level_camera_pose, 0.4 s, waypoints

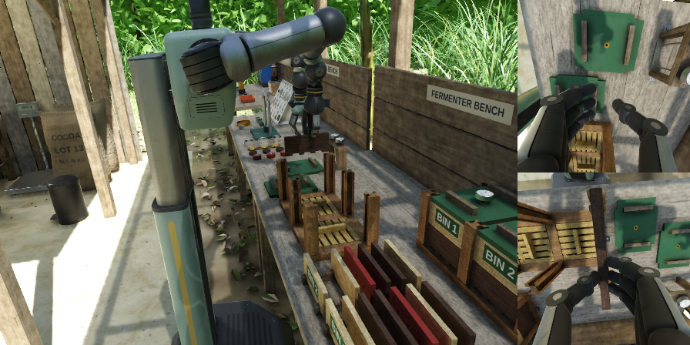R 171 406 1353, -7 100 4, -15 -5 99, 8, tips 0 -13 144, 23 12 146, 0 12 146, -23 12 146. L 159 472 1610, 0 100 1, 99 0 16, 24, tips 0 22 145, 23 -20 147, 0 -20 147, -23 -20 147. Base. Camera 690, -3 38 93, 100 8 0
R543602588493600504485495599008t500500500i500500500m500500500r500500500 L540618652500600501599500516024t500500500i500500500m500500500r500500500 B500500500

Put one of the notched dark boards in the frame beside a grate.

R541632588493600506484493598000t500528485i500484493m500483492r500483492 L540618653500600501599500516024i500499500m500499500r500499500
